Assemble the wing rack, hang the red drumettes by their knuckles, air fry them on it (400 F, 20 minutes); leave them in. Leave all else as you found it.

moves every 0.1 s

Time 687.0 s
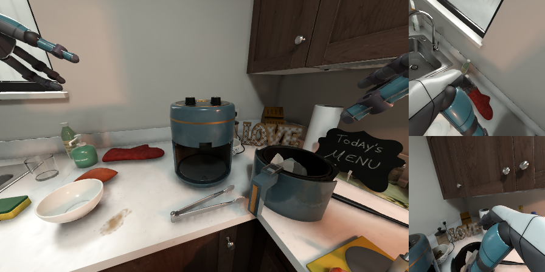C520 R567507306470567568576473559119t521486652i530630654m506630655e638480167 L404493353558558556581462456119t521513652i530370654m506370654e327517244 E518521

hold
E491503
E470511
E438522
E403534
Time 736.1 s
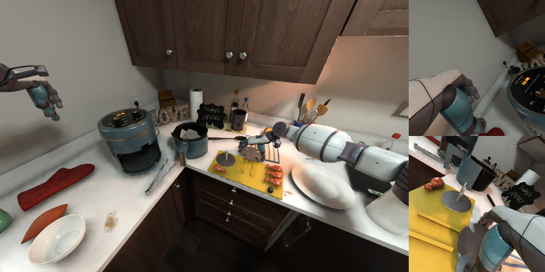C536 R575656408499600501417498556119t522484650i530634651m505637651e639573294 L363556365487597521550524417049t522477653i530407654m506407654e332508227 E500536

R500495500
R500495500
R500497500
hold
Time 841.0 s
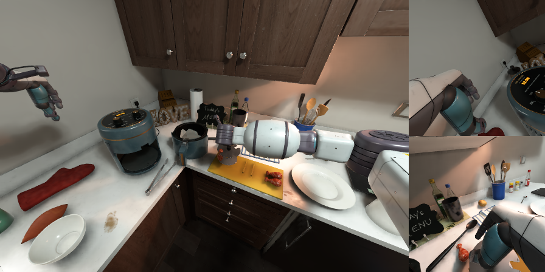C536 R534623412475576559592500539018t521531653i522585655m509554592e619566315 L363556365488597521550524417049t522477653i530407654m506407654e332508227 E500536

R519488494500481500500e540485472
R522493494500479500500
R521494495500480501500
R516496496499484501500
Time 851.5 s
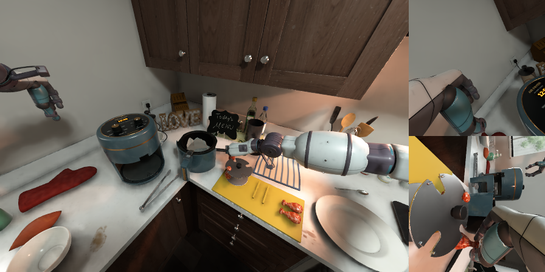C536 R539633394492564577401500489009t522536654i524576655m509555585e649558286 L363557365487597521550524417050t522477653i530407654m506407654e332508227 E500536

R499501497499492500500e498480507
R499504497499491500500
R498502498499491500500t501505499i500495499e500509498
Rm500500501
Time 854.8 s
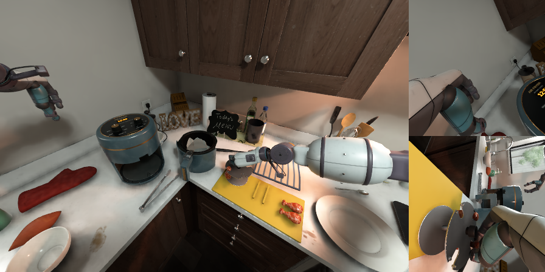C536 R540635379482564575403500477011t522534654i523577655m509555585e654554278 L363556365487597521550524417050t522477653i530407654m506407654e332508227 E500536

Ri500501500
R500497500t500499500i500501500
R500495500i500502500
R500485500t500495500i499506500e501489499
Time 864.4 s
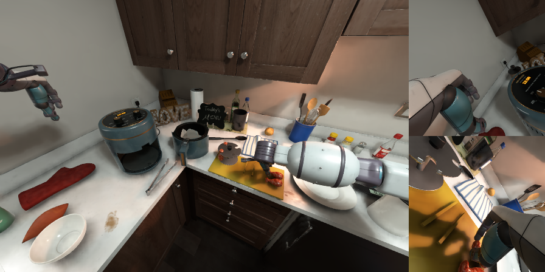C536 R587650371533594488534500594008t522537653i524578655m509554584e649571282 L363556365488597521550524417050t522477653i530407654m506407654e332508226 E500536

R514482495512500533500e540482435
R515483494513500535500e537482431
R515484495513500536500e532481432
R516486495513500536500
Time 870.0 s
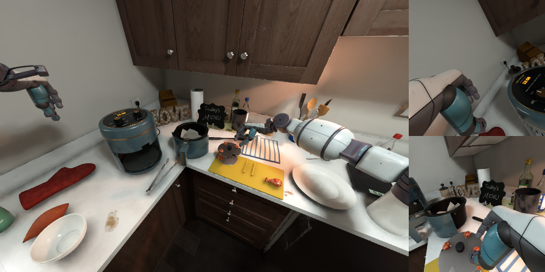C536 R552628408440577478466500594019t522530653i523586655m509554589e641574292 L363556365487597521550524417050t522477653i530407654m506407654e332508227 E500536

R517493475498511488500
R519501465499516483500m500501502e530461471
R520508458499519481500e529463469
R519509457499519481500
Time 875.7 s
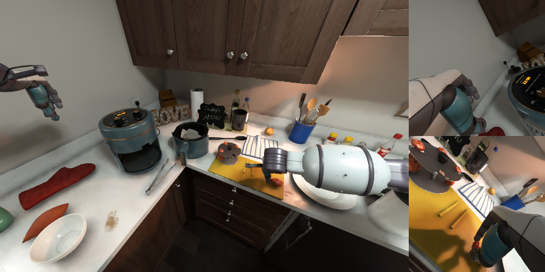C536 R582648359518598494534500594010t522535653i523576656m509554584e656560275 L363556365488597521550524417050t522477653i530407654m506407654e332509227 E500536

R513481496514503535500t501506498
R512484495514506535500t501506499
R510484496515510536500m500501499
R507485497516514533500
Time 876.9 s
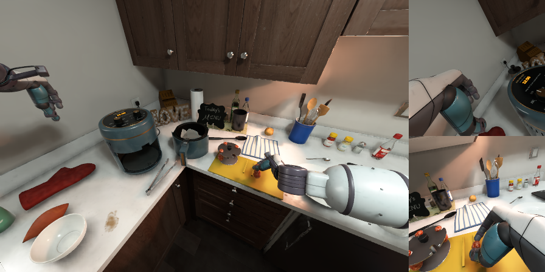C536 R565635368461576552580500560009t522536653i523577655m509555583e659567264 L363556365487597521550524417050t522477653i530407654m506407654e332508227 E500536

R452497520499519499500e451529574
R458498517500517499500e453525563
R467499513500513499500e459519548
R476498509500509499500
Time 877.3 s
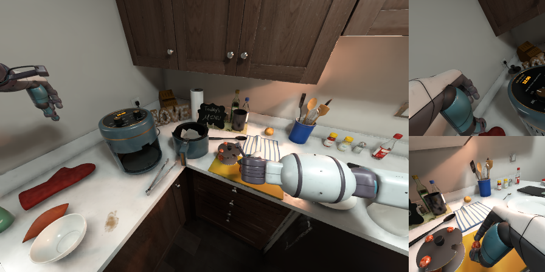C536 R549634375474576559592500540009t522536653i523577655m509555583e642577289 L363556365487597521550524417050t522477653i530407654m506407654e332508226 E500536

R488498505499505499500t501504499i501495499
Rm500499501
Rm500499502
hold
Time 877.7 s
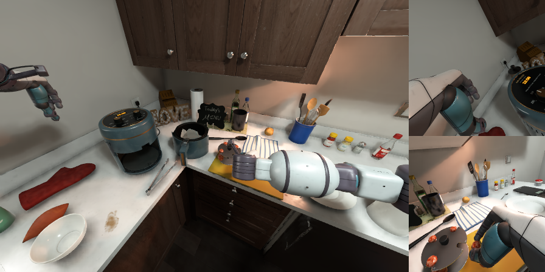C536 R547634376477577560593500536009t522536653i524577655m509554584e638579294 L363556365487597521550524417050t522477653i530407654m506407654e332508227 E500536

hold
hold
hold
R499501505
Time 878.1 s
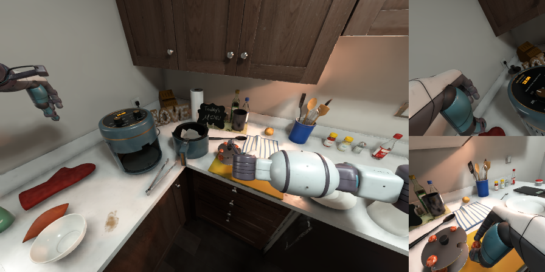C536 R547634376477577560593500536009t522536653i524577655m509554585e638579294 L363556365487597521550524417050t522477653i530407654m506407654e332508226 E500536

R498501511
R496501514
R496501514
R495501512
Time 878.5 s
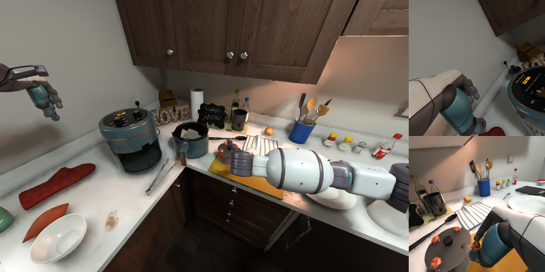C536 R545634381477577560593500536009t522536653i524577655m509554585e636579296 L363556365487597521550524417050t522477653i530407654m506407654e332508227 E500536

R496500511e494498507
R496499509e495497506
R497498509e495498505
R496500509e495500505
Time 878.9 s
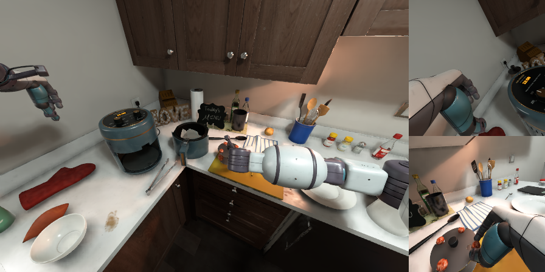C536 R544634385477577560593500536009t522536653i524577655m509554585e634579298 L363556365487597521550524417050t522477653i530407654m506407654e332508227 E500536

R496500509
R496500509
R496500509
R497501507
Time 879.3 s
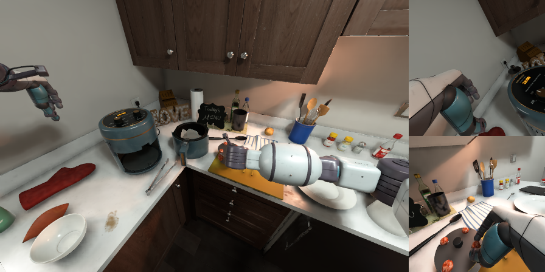C536 R542634389477577560593500536009t522536653i524577655m509554585e631579300 L363556365487597521550524417050t522477653i530407654m506407654e332508227 E500536

R498501504
R500501502501500500500
hold
hold
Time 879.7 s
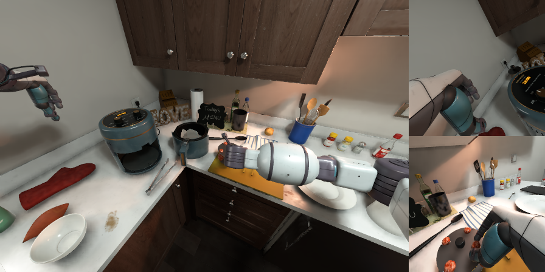C536 R542635390477577560593500536009t522536653i524577655m509554585e631580301 L363556365487597521550524417050t522477653i530407654m506407654e332508227 E500536

hold
Rt500503499i500497499
R500499500t500501500i500499500
R500498500t500499500i500501500
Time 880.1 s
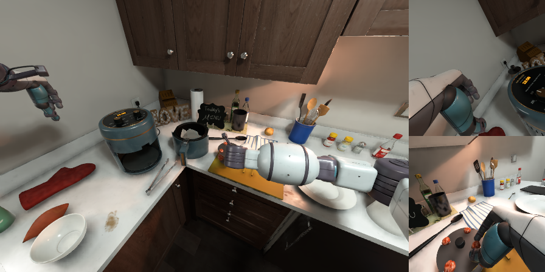C536 R542635390477576560593500536010t522535653i524577655m509554585e631580301 L363556365487597521550524417050t522477653i530407654m506407654e332508227 E500536

R500497500
R500497500t500499500i500501500
R500495499t500499500i500502500
R501486497t500495500i499506500m500500503
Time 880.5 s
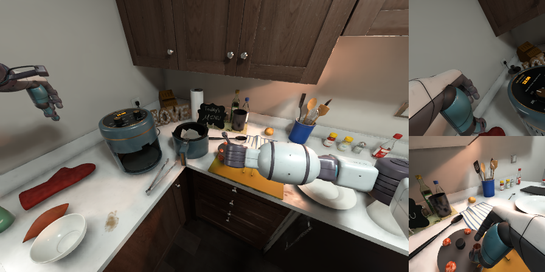C536 R542633390477576560593500536012t522534653i524579655m509554585e631579301 L363556365487597521550524417050t522477653i530407654m506407654e332508227 E500536

R502477496499499500500t500492500i499509499e506487499
R503475499499495499500i499508499e510482497
R503479505498489498500t500497500m500500503e513480493
R504486510495481496500t500501500e519479487
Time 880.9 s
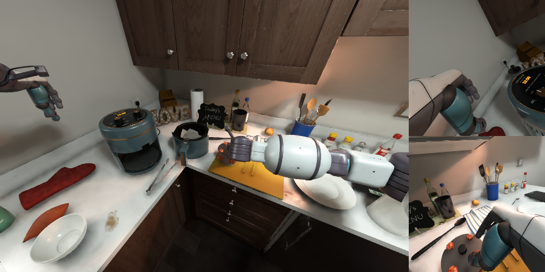C536 R543624391473578556589499545023t522527653i523588654m509554589e634574300 L363557365487597521550524417050t522477653i530407654m506407654e332508227 E500536

R504489514494474495500t500501500m500500505e523476482
R504494516493469494500m500500503e523477481
R504495517493468495500e520479483
R504495518494471495500e515481488
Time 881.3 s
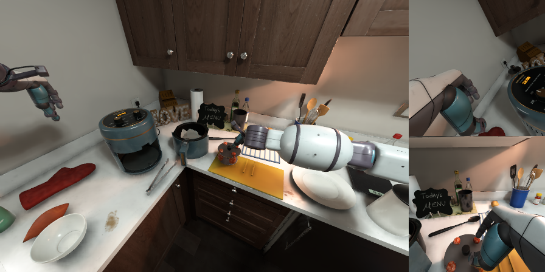C536 R543622396462586534564498577023t522528653i523588654m509554592e642565293 L363556365487597521550524417050t522477653i530407654m506407654e331508227 E500536

R503496516495474496500e509483493
R501497513496480497500
R501496509497485498500
R500498505
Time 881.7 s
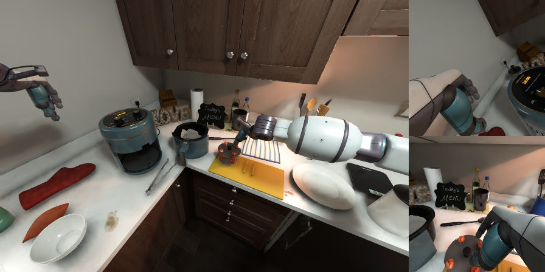C536 R544621400459589519542500591023t522528653i523588654m509554592e645559292 L363556365487597521550524417050t522477653i530407654m506407654e332508226 E500536

R501499502500497500500
hold
R500500500500500500500
R500500500
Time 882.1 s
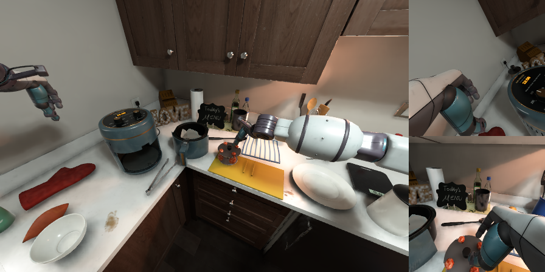C536 R544621400459589519541500591023t522528653i523588654m509554592e645559291 L363556365487597521550524417050t522477653i530407654m506407654e332508227 E500536

hold
hold
R493507502t500499500
R487514505
R484520507
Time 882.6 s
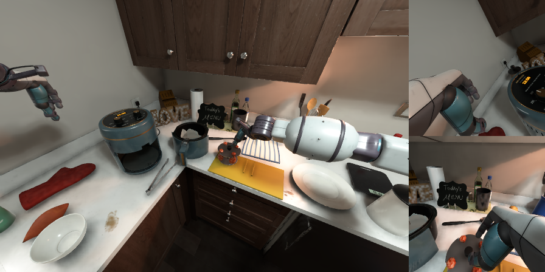C536 R542624401459589519542500591023t522527653i523588654m509554592e643560294 L363556365487597521550524417050t522477653i530407654m506407654e331508227 E500536

R486518508
R491517505
R495516502e494505505
R499515500
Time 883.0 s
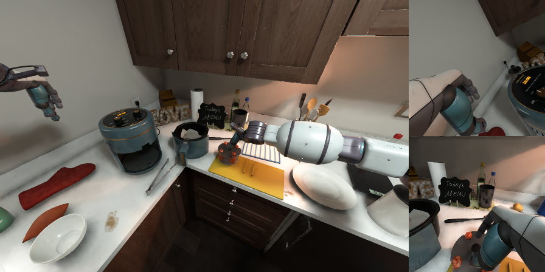C536 R538631403459589519542500591023t522527653i523588654m509554592e639564297 L363556365487597521550524417050t522477653i530407654m506407654e332508226 E500536

R500513500
R500509500
R500504500
hold
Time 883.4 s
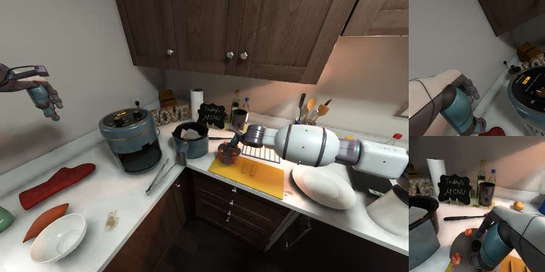C536 R537634403459589519542500591023t522527653i523588654m509554592e639566297 L363556365487597521550524417050t522477653i530407654m506407654e332508227 E500536

hold
hold
Rt500502500
Rt500505500i500497500
Rt500505500
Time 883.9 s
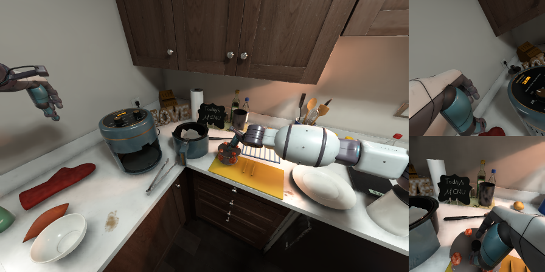C536 R537634403459589519542500591020t522530653i523587654m509554592e639566297 L363556365487597521550524417050t522477653i530407654m506407654e332508227 E500536

Rt500505500i500497500
Rt500504500i500497500
Rt499504500i500497500
Rt499499500i500497501
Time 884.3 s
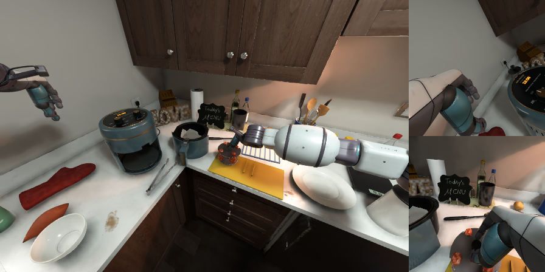C536 R537634403459589519542500591014t521534654i523583654m509554592e639566297 L363556365487597521550524417050t522477653i530407654m506407654e332508227 E500536

Rt500498500i500497501
Ri500495500
Ri501493500
Ri501493500
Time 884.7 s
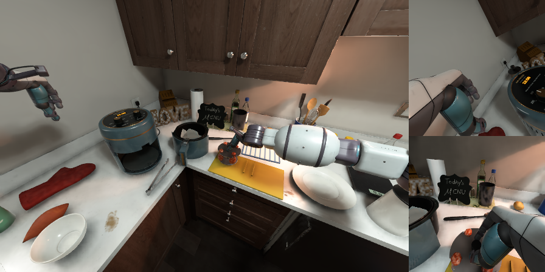C536 R538634403459589519542500591014t521532653i523578655m509554592e639566297 L363556365487597521550524417050t522477653i530407654m506407654e332508227 E500536

Ri501494500
Rt500506499i501494498
Rt501515497i502487495m500500497
Rt501517496i502484494m500499496
Rt501516496
